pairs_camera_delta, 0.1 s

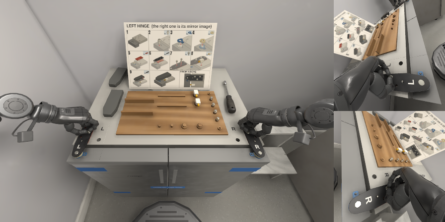R 320 81 536, -3 64 77, -73 -54 42, 0, tips 17 35 106, 21 55 109, 6 45 63, -11 43 57, -22 42 52. L -308 82 535, 3 64 77, -88 38 -28, 0, tips 18 -36 106, 19 -56 108, 7 -45 63, -10 -43 56, -22 -42 51. Base. Head 0 43. Camera 465, 0 -65 -76

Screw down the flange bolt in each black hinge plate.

R: position x=+1 y=+4 z=-1 rotation rx=-0.1 ry=+12.1 rz=+14.0 thumb thumb_x=+2 thumb_y=+9 thumb_z=-5 index index_x=-1 index_y=-10 index_z=-6 middle middle_x=+0 middle_y=+0 middle_z=+0 ring ring_x=+0 ring_y=+0 ring_z=+0 little little_x=+0 little_y=+0 little_z=-1 | L: position x=+1 y=+0 z=+0 rotation rx=+0.4 ry=+10.8 rz=+12.5 thumb thumb_x=+0 thumb_y=-5 thumb_z=-2 index index_x=+1 index_y=+7 index_z=-4 middle middle_x=+0 middle_y=+0 middle_z=-1 ring ring_x=-1 ring_y=-1 ring_z=-1 little little_x=+0 little_y=+0 little_z=+0 | base forward=+0 left=+0 turn_left=+0.0
